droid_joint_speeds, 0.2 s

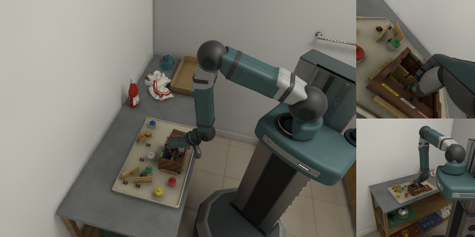R joints 63 69 122 -54 -6, 266 -374 55, -2 -11 -99, 53 -84 9, 3, tips 15 35 124, 16 60 126, 7 46 65. Torso joints 771. Base. Camera 810 160 1047, -51 -49 -70, -74 67 6

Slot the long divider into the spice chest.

[0.00, -0.08, 0.05, 0.02, 0.00, 0.97, 0.000, 0.000, 0.000, 0.000, 0.000, 0.000, 0.000, -0.007, 0.019, 0.000, 0.000, 0.000, 0.00]
